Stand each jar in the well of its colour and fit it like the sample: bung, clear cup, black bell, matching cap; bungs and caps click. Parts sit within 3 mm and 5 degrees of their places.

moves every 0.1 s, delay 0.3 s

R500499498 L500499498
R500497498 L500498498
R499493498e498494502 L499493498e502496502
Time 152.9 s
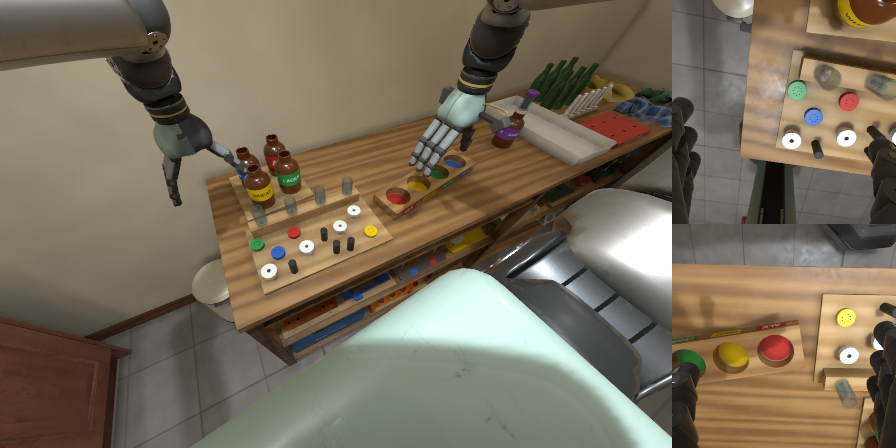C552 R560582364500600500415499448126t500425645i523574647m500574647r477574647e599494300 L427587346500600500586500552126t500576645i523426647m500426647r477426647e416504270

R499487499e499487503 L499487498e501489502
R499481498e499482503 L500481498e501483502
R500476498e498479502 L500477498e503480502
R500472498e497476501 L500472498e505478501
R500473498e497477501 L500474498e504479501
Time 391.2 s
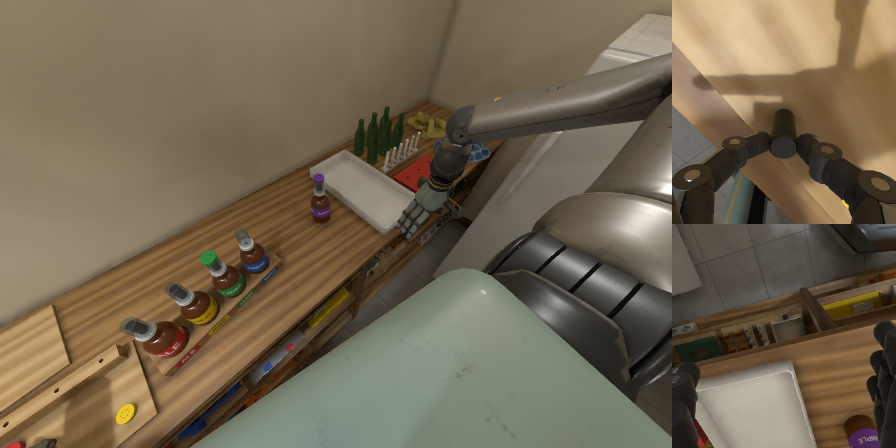C552 R563639360500600500415501448126t500425645i523574647m500574647r477574647e607523318 L340682219500600500497500600017t500518645i523405636m500483646r477404635e363557172

L506477508i500507504r500505503
L510470516i500507504r500506503
L516466525i500507504r500506503
L520465530500499500500i500507503r500505503
L521464534r500506503
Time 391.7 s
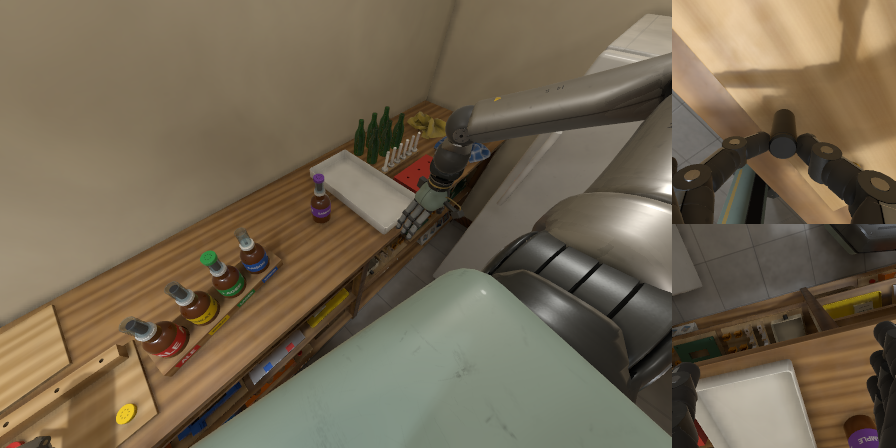C552 R563638360500600500415501448126t500425645i523574647m500574647r477574647e607523318 L342673223500600500497500600016t500517645i523415641m500483646r477413641e364555169

L521464535
L522464535
L522465533
L521464533
L521464533
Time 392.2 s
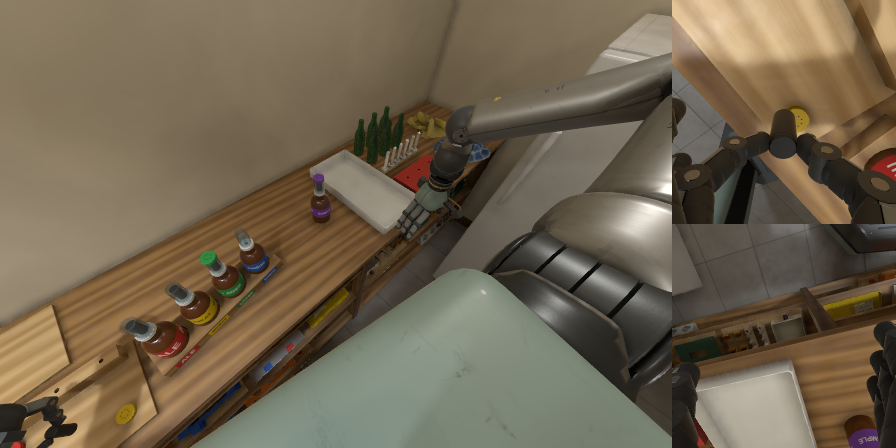C552 R563639360500600500414501448126t500425645i523574647m500574647r477574647e607523318 L353654241500600500496500600016t500517645i523422644m500483646r477421645e361552174

L522465534e493484533
L522465534e495475537
L521464535e497468537
L521465533e501464537
L522466534e504462538
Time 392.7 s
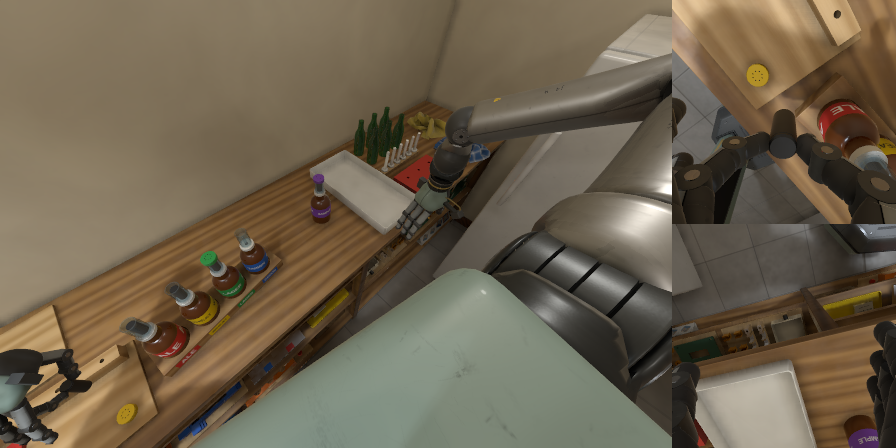C552 R563639360500600500415501448126t500425645i523574647m500574647r477574647e607524318 L363637258500600500496500600016t500517645i523422644m500483646r477421645e358548186

L522468536e508463541
L524477539e510472546
L526487542e511482548
L527494544e513489551
L527497545e515493550
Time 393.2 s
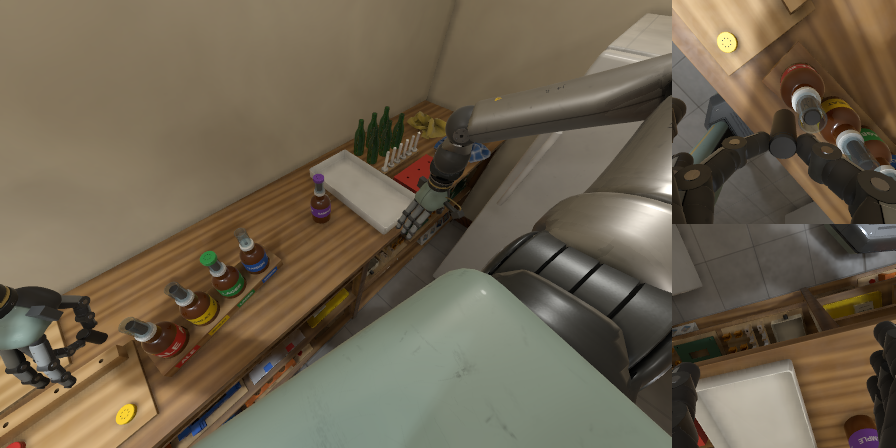C552 R563639360500600500415501448126t500425645i523574647m500574647r477574647e607523317 L377618280500600500496500600016t500517645i523422644m500483646r477421645e361526211

L528499544
L528498544
L527498543
L527498544
L527498545
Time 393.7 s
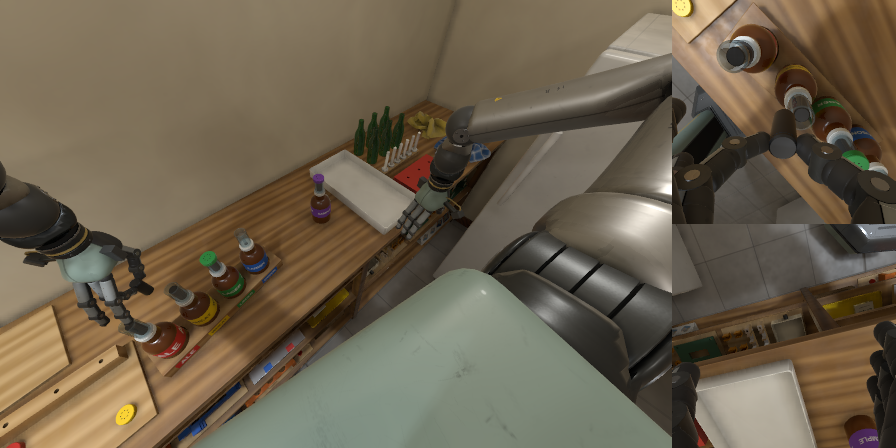C552 R563639360500600500414501448126t500425645i523574647m500574647r477574647e607523317 L391617302500600500496500600016t500517645i523422644m500483646r477421645e367522233

L527499544
L527502543e537503542
L527505543
L524508540501500501500
L521510535
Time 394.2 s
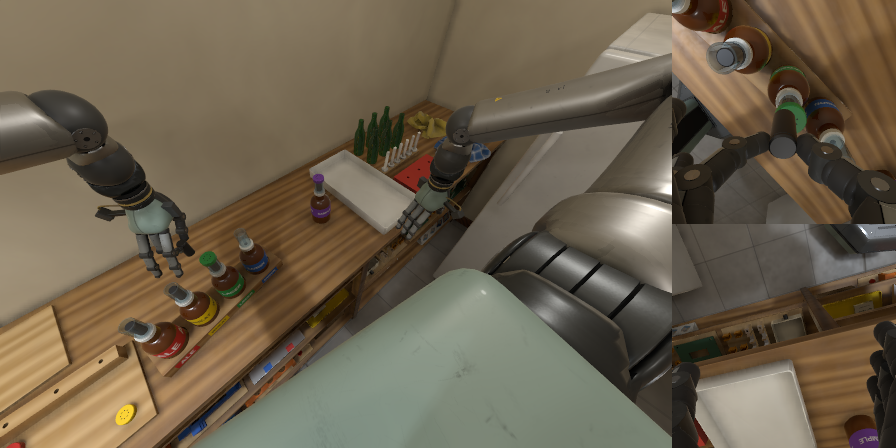C552 R563639360500600500414501448126t500425645i523574647m500574647r477574647e607523317 L407617330501600499496501600016t500517645i523422644m500483646r477421645e386523261

L516510527
L512509519
L506505509
L502501501
hold
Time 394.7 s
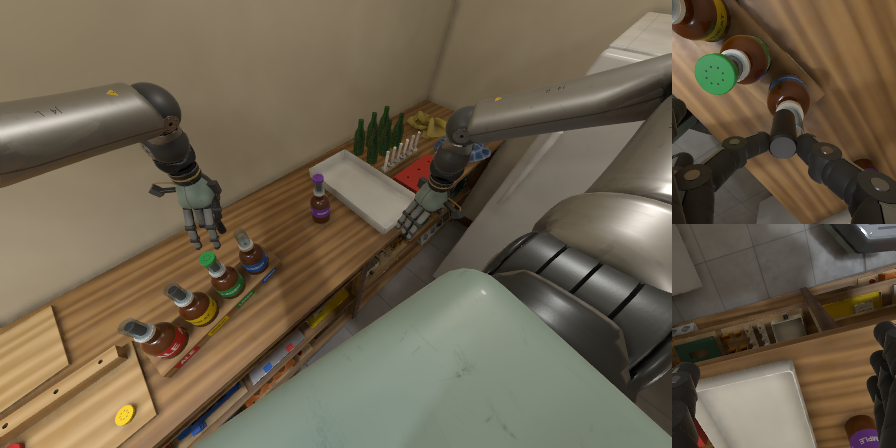C552 R563639359500600500414500448126t500425645i523574647m500574647r477574647e607523316 L417621346500600499496501600016t500517645i523422644m500483646r477421645e402528275

L499499497501500500500
hold
hold
hold
L500499498
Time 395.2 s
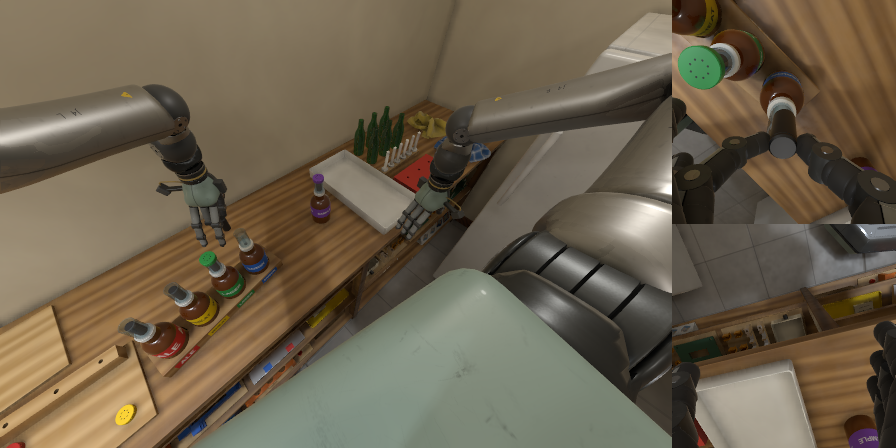C552 R563639359500600500415501448126t500425645i523574647m500574647r477574647e607523317 L419622348500600500496500600016t500517645i523422644m500483646r477421645e405530277

L499499497
hold
L499499497
L499499497
hold
hold
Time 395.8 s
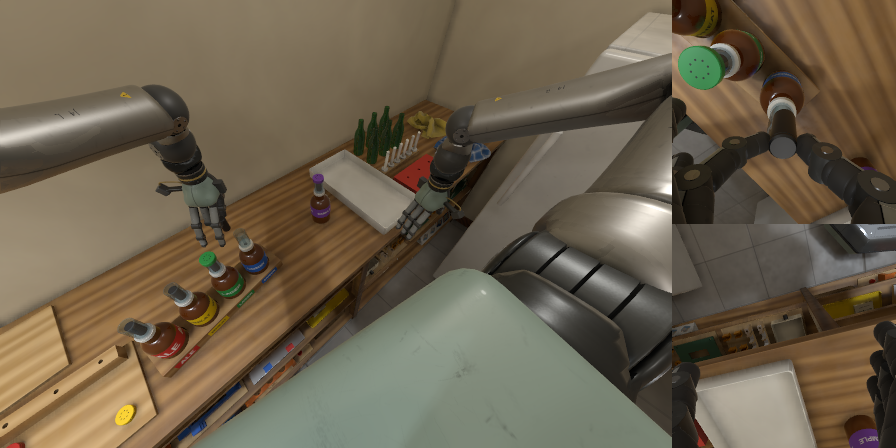C552 R563639359500600500414500448126t500425645i523574647m500574647r477574647e607523317 L418622348500600500496500600016t500517645i523422644m500483646r477421645e404529277

L510502499499500498500
L519504500498500496500
L518506499
L511506499
L504509498
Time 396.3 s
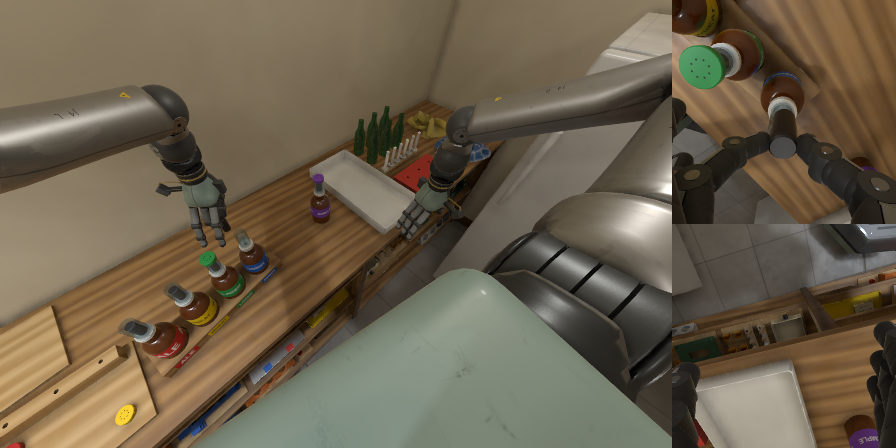C552 R563639359500600500414501448126t500425645i523574647m500574647r477574647e607523317 L421623348502600499496501600016t500517645i523422644m500483646r477421645e406531278

L500512498
L499516498
L500517498500500500500
L500516498
L500512498
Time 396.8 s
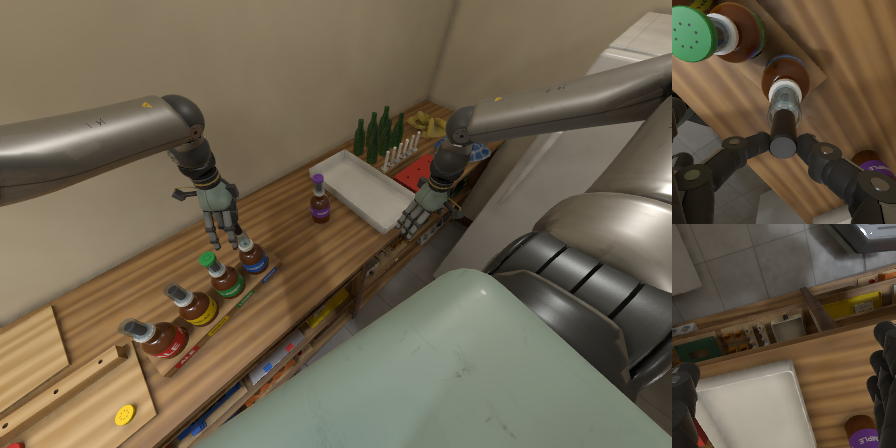C552 R563639359500600500414500448126t500425645i523574647m500574647r477574647e607523317 L425628348503600498496502600016t500517645i523422644m500483646r477421645e407533279

L500507497
hold
hold
hold
L499500498t500494498m500509497r500501500
